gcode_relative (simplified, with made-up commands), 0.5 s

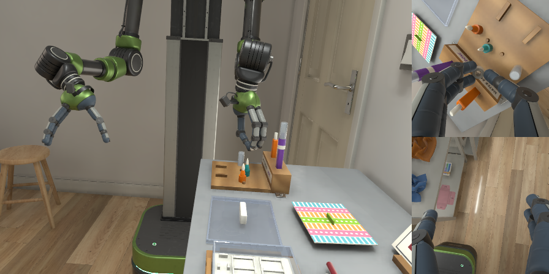R 582 -285 74, 54 13 -83, 19 -98 -3, 126, tips 0 -75 146, 12 74 147, -12 74 147. L 589 181 87, 48 17 -86, -75 -44 -50, 11, tips 0 14 146, 12 -14 147, -12 -14 147. Base. Camera 1399 35 330, -96 3 -28, 1 100 6

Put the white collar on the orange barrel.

T2 G91 G1 X7.9 Y-0.5 Z17.4 A15.5 B7.2 C-43.2 S7.5
